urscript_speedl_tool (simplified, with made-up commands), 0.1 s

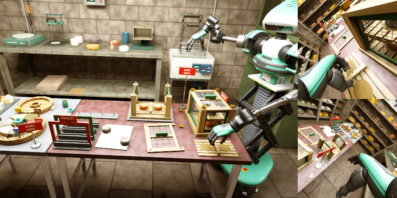R 351 355 1447, 0 100 0, -97 0 -24, 96, tips 15 -12 123, 21 106 124, 4 106 125, -13 107 122, -28 104 102. L 399 712 866, 0 100 6, 99 0 -14, 32, tips 15 -23 124, 21 -70 126, 4 -70 125, -13 -71 122, -28 -73 109. Base. Camera 766, 2 47 88, 100 -3 0

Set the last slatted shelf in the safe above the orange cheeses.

right: speedl(in_tool([0.000, 0.000, 0.000, 0.00, 0.00, 0.00]), a=5)
right: rq_move(0)
right: set_thumb([0.000, 0.000, 0.000])
right: set_index([0.000, 0.000, 0.000])
right: set_middle([0.000, 0.000, 0.000])
right: set_ring([0.000, 0.000, 0.000])
right: set_little([0.000, 0.000, 0.000])
left: speedl(in_tool([-0.001, 0.000, 0.065, 0.00, 0.00, 0.00]), a=5)
left: rq_move(195)
left: set_thumb([0.000, -0.017, -0.004])
left: set_index([0.000, 0.014, 0.000])
left: set_middle([0.000, 0.013, 0.000])
left: set_ring([0.000, 0.015, 0.000])
left: set_little([0.000, 0.013, 0.000])
set_base([0.000, 0.000, 0.00])
